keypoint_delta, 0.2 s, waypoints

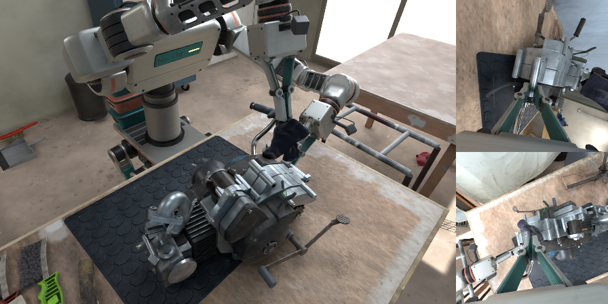R 127 335 537, 18 94 -30, -85 0 -53, 2. L 183 539 609, -59 52 -62, -44 -85 -30, 17. Camera 654, 2 64 77, 100 -3 0

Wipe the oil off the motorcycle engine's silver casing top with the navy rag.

R503500500497501499505501503 L500501500507514505493486495
